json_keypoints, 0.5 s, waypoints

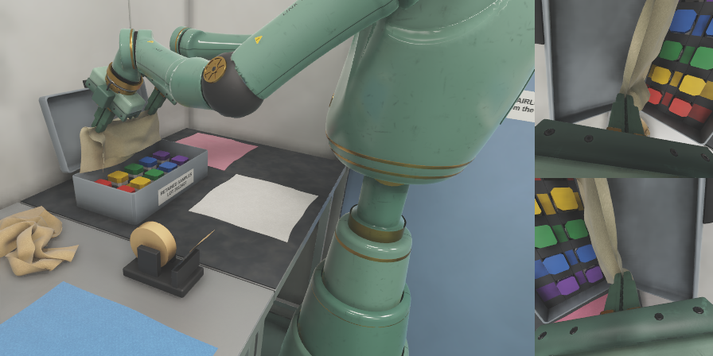R 614 -42 187, 57 -4 -82, 82 -6 57, 2. L 627 135 186, 57 -5 -82, -82 6 -57, 2. Base. Camera 57 779 455, 24 -88 -42, -95 -30 9
{"right": {"points": [545.8, -36.9, 285.0, 605.1, -41.6, 180.3, 623.1, -43.0, 192.8]}, "left": {"points": [559.3, 140.9, 284.9, 618.5, 136.0, 180.0, 636.4, 134.6, 192.5]}, "base": [0.0, 0.0, 0.000]}

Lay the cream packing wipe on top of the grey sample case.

{"right": {"points": [541.0, -36.8, 261.1, 601.5, -41.3, 157.0, 617.8, -42.6, 168.5]}, "left": {"points": [554.6, 140.7, 260.7, 614.2, 135.8, 156.1, 631.7, 134.5, 168.4]}}
